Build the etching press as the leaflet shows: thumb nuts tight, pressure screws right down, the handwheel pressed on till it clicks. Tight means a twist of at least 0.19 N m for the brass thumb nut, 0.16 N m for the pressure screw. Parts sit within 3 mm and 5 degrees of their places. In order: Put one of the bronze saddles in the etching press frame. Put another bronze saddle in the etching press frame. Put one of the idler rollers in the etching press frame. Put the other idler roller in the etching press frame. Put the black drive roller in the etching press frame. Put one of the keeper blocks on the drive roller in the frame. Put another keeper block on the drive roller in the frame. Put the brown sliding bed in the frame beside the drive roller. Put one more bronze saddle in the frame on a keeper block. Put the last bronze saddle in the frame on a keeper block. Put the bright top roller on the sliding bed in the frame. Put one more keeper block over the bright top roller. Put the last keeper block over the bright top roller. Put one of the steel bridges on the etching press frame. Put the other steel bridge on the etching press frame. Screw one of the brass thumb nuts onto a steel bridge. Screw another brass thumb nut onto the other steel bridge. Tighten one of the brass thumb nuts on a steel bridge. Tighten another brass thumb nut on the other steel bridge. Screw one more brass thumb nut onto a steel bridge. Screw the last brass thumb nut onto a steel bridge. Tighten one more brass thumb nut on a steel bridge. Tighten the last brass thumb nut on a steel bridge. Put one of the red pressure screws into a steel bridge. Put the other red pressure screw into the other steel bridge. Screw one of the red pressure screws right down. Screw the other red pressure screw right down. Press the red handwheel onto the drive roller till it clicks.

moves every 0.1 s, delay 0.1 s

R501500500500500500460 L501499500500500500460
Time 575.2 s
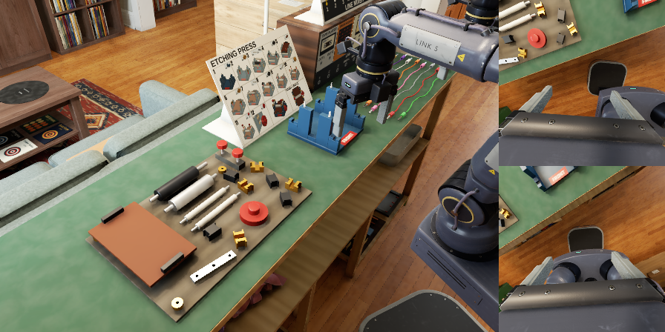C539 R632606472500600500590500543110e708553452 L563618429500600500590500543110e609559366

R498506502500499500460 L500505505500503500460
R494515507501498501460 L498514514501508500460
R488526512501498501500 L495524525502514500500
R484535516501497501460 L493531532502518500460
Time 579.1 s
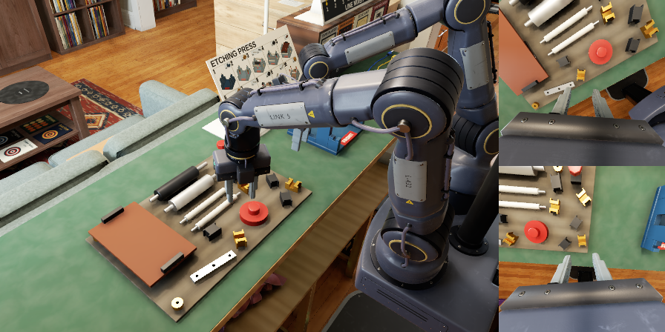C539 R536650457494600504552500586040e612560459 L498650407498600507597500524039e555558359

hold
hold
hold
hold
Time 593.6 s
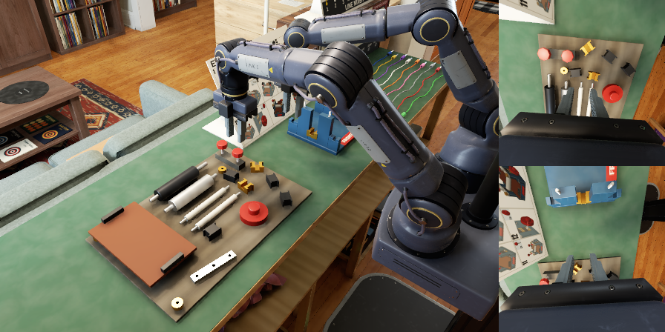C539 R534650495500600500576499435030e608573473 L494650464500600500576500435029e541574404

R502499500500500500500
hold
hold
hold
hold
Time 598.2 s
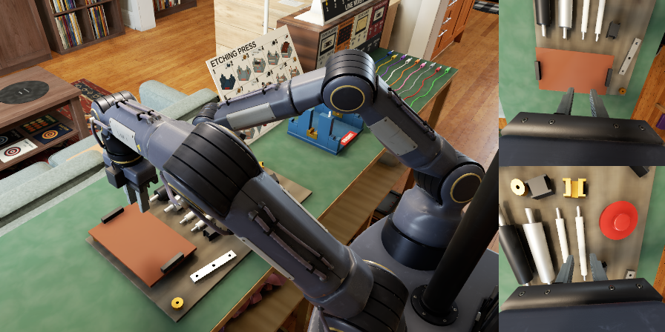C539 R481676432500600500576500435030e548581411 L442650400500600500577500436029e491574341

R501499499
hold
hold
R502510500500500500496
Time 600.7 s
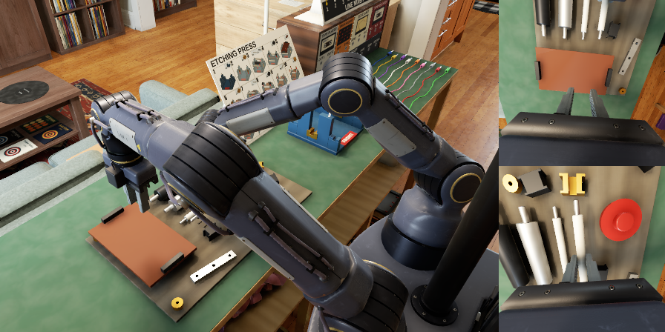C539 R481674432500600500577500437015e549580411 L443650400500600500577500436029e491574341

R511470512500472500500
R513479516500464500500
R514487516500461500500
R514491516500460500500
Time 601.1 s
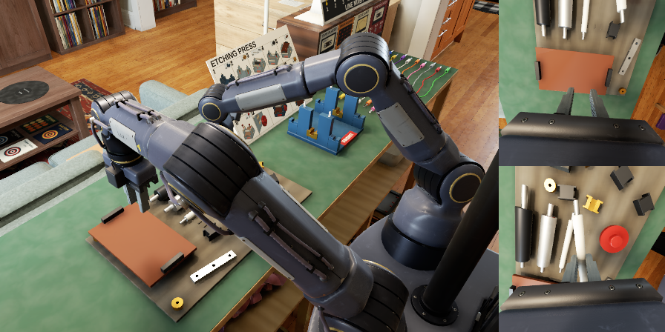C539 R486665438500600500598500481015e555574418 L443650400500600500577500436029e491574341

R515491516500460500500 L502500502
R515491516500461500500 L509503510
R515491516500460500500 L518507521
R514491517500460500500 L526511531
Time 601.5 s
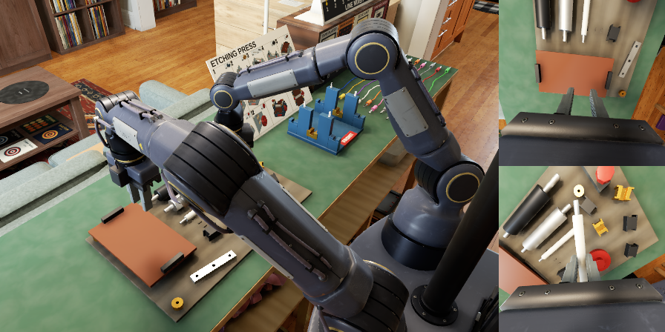C539 R492661444499600500592501539015e562570427 L446652405500600500577500436029e491574343

R515491517500459500500 L531514538
R515492516500460499500 L533515540500501500500
R515491516500461500500 L533515539
R515491516500460500500 L534515540
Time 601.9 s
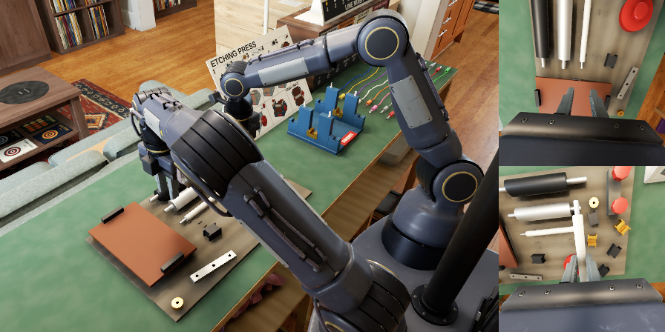C539 R497658452500600500554500584015e568568435 L459659421500600499577500436029e491577354

R515491516500459500500 L533516540
R514491516500459500500 L530522537
R514491516500460500500 L525527530
R514491516500460500500 L517530519501501500500
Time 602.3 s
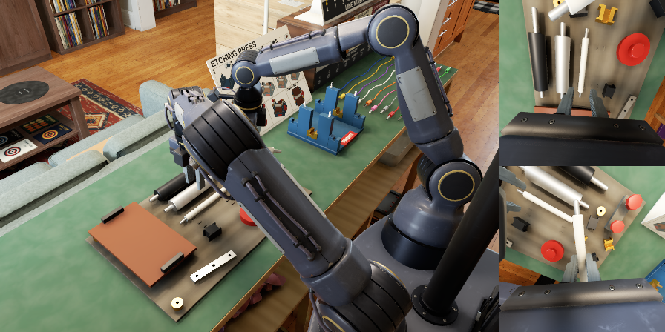C539 R503654459500600499497501600015e575567442 L471668437500600499577499436029e492582367

R514491516500460500500 L508527509
R514491515500460500500 L502515502
R514491514500460500500 L501505499
R512493512500467500500
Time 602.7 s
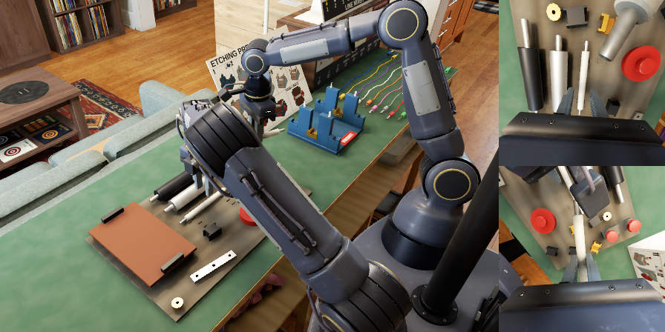C539 R509651466500600499441501581015e581567448 L473676440500600500576500435029e492585370

R509494509500475500500
R505496505501486500500
hold
hold
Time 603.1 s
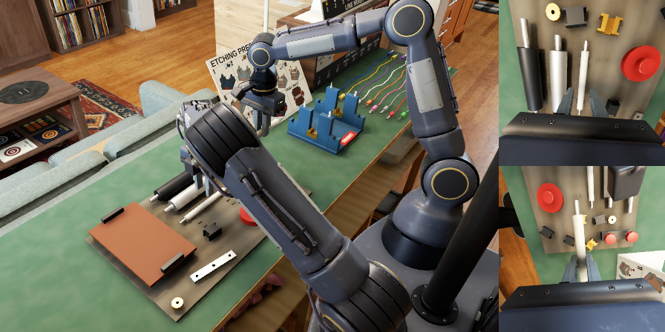C539 R511649469500600500424500565015e584567450 L473676439500600500576500435029e492585370

R501499499500500501500
hold
hold
hold
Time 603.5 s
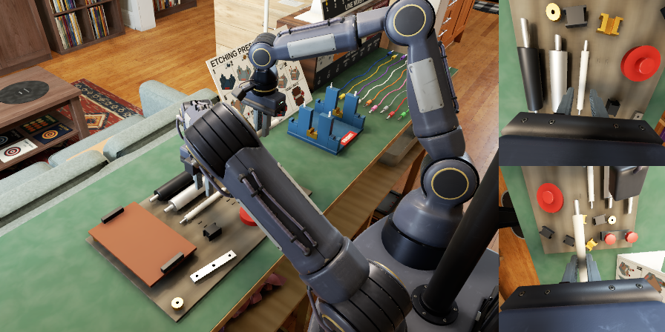C539 R511649469500600500424500565015e584567450 L473676439500600500576500435029e492585370

hold
R500499499 L500499499
L499500498
R500500499
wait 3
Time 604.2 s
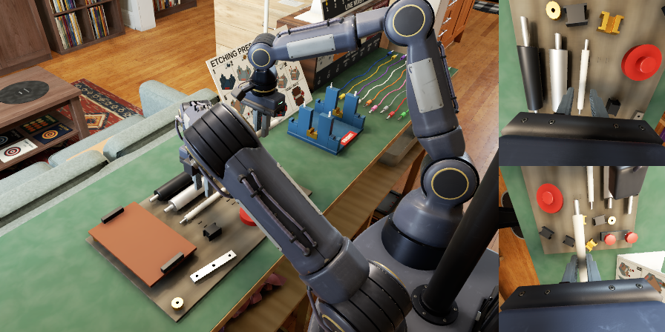C539 R511650469500600500424500565015e584567450 L473676439500600500576500435029e492585370

L501510499500499500496
L501521498
L501524498
L501519499500500500506
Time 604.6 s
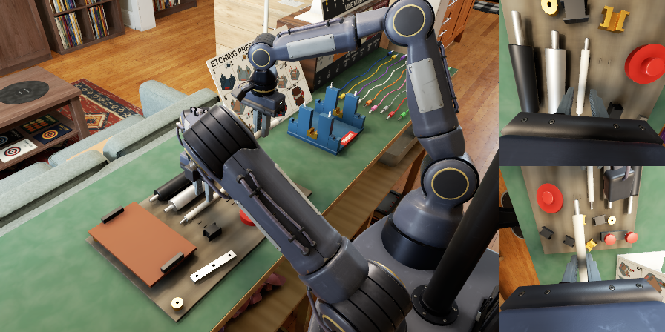C539 R511650469500600500424500565015e584567450 L473683439500600500577500436025e490587371

L502517499
L501515499
L501508499
hold
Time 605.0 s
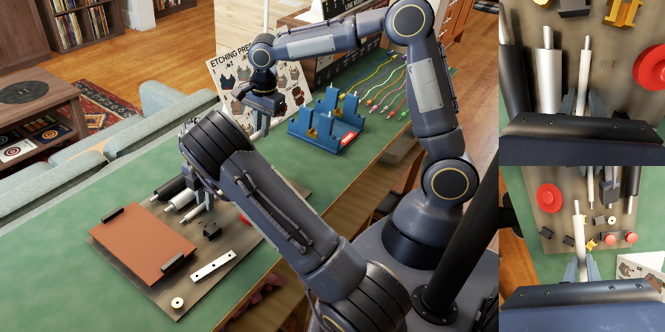C539 R511650469500600500424500565015e584567450 L473689439500600500577499436025e489590373

L500499499
L500499499501500501475
hold
L501499500500500500500
hold
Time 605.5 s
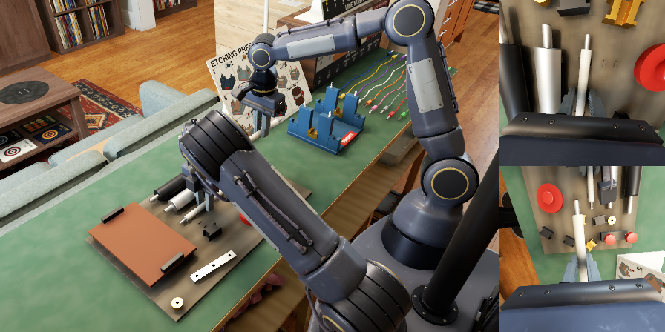C539 R511650469500600500424500565015e584567450 L473689439500600500577501436025e489590373

hold
hold
hold
hold
R504499488 L501488499
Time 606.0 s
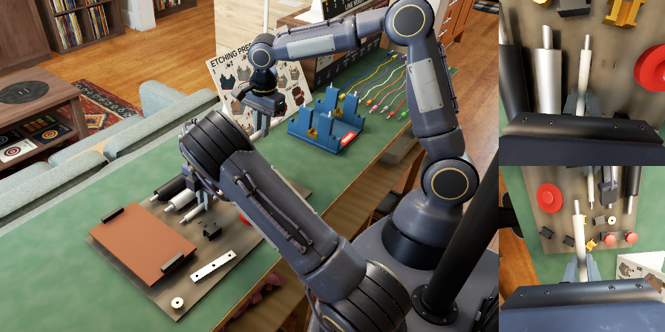C539 R511650469500600500424500565015e584567450 L473689439500600500577500436015e489590373

R507499476500499500500 L501477499
R511498464 L501467499
R513498458 L500462499
R513498454 L500455500
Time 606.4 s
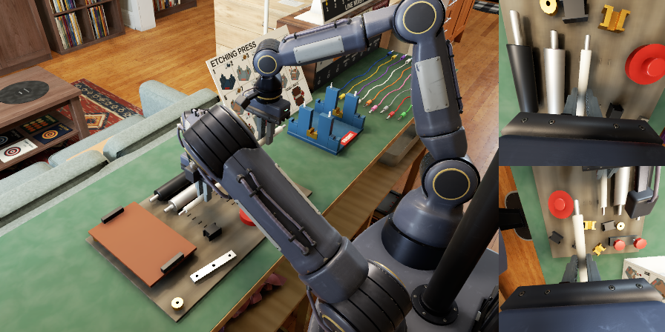C539 R515650455500600500423500564015e588563445 L473677439500600500577500436015e492585370

R512499456499499500500 L501452502
R511500464 L502452508
R508499475 L502455513500499500500
R505499486 L502464515
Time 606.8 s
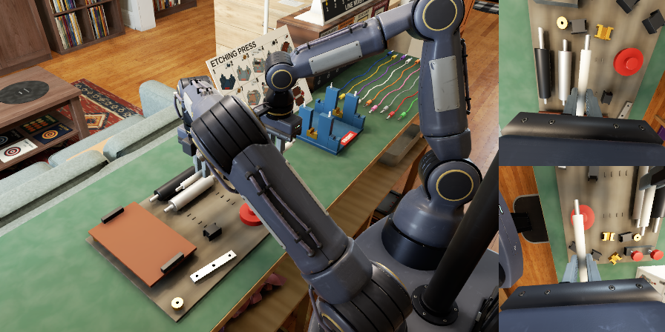C539 R519650440500600500423500563015e592560441 L473656442500600500577500436015e496580369

L503475513500499500500
L502487508
hold
hold
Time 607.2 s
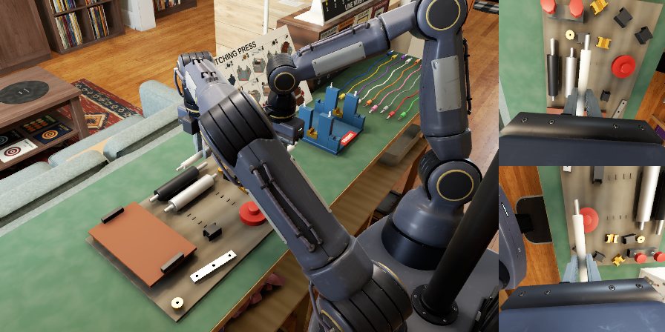C539 R520650439500600499423500563015e592560441 L474650446500600500578500437015e497580372

L501499499
hold
B500496500
B500488500
B500479500
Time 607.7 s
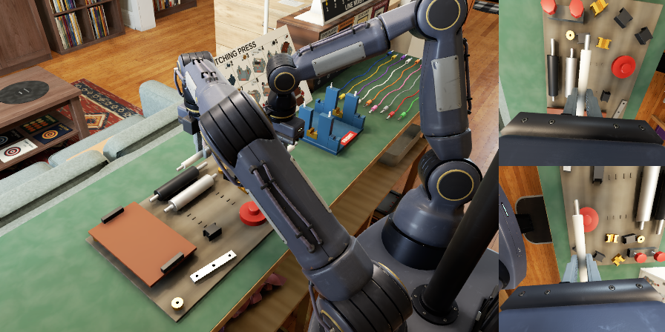C539 R520650440500600499423500563015e593560442 L475650447500600500578500437015e499580373

R502499501500500500500 B500470499
R502499501 B500462499
B500456499
B500449499
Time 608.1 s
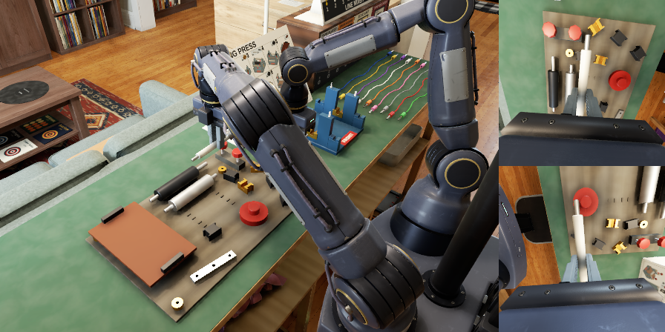C539 R531650452500600500423500564015e603560454 L485650459500600500577500437015e509580385

B500443499
B500438499
B500433499
B500430498
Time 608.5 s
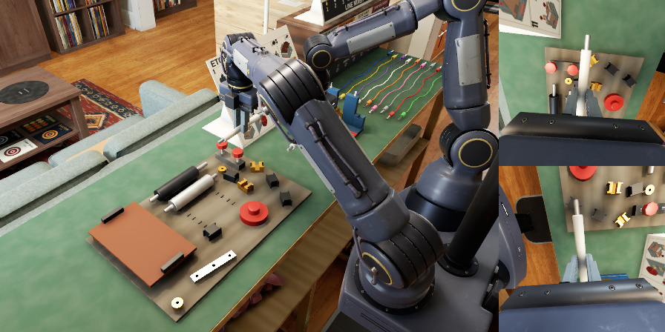C539 R548650472500600500423500564015e620560474 L502650480500600500577500436015e525580405

B500429498
B500430499
B500429499
B500431499
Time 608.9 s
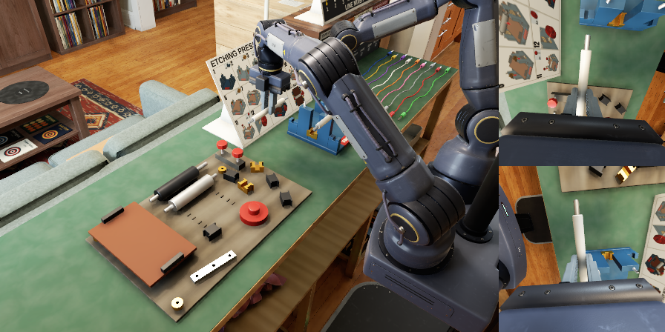C539 R568650496500600499423500564015e640560497 L522650504500600500577500436015e545580429

B500432498
B500436499
B500442499
B500447499
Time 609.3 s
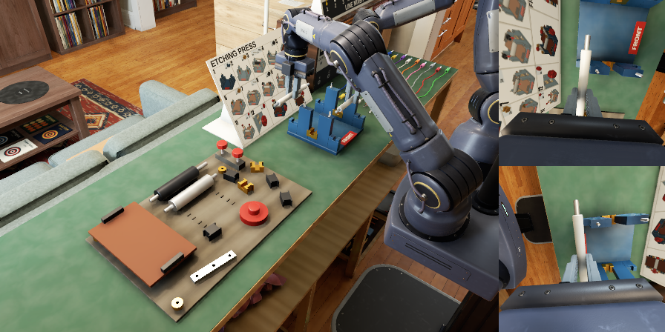C539 R586650518500600499423500564015e658560518 L540650525500600500577500436015e563580450

B500454499
B500460499
B500469499
B500477499
